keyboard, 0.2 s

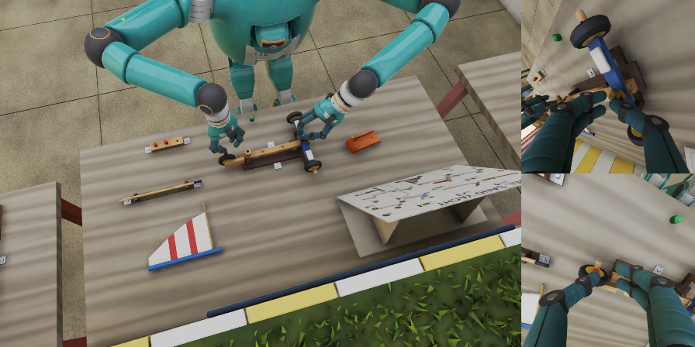R -100 818 442, 7 100 1, 76 -6 65, 21, tips 0 -20 145, 12 18 147, -12 18 146. L 133 826 482, -55 82 -17, 82 49 -31, 3, tips 0 10 145, 12 -10 147, -12 -10 147. Base. Camera 1715, 0 92 39, 100 0 0

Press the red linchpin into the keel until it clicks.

R> f5 L> z11
